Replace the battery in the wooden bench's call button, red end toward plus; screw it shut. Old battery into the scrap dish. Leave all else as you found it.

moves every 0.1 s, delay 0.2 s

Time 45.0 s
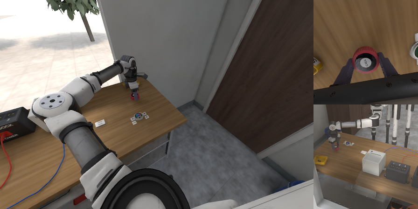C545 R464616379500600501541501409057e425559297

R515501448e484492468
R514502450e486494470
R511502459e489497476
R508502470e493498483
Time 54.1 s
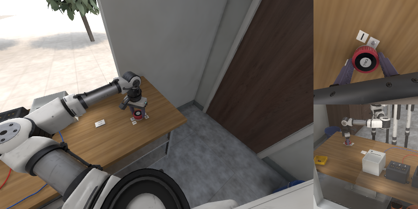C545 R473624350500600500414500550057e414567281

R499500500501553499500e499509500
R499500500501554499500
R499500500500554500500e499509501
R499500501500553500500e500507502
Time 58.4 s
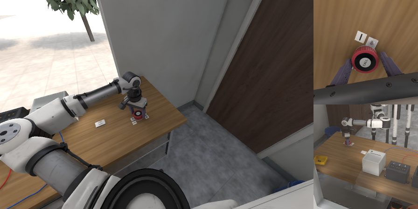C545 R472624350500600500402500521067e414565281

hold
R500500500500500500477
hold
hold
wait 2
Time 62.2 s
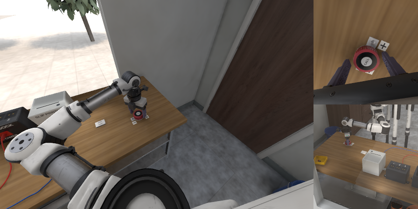C545 R472618350500600501592500462075e413576282

R500465503515491503500e497481487
R499473504516489502500e496489486
R499478504516489501500e496492486
R499479504517490501500e496493485
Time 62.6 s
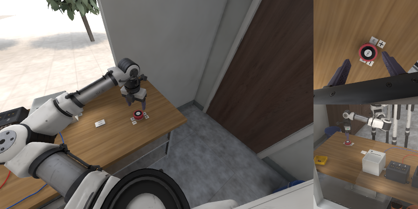C545 R472603352496598520596509475075e412568278

R499479504517490500500e497494486
R499480504516490500500
R499484503513492499500
R499489502510495499500
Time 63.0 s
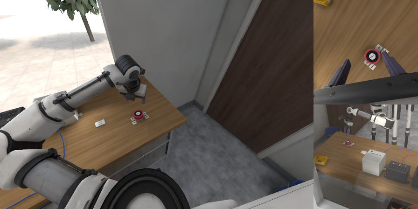C545 R472594353490590542599514493075e411565272

R500494501
hold
R500500500500500500500
hold
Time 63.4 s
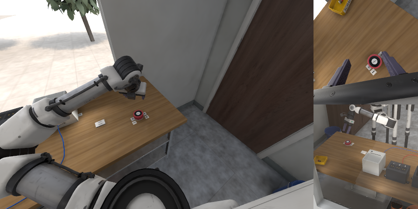C545 R471591354489586550599513499075e410566270

hold
hold
hold
hold
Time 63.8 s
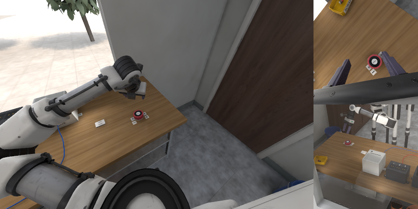C545 R471591354489586550599513499075e410566270

hold
hold
hold
hold
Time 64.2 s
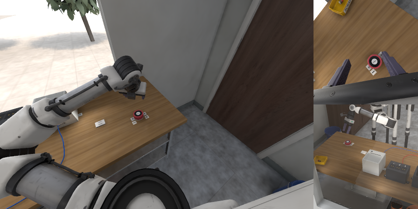C545 R471591354489586550599513499075e410566270

done
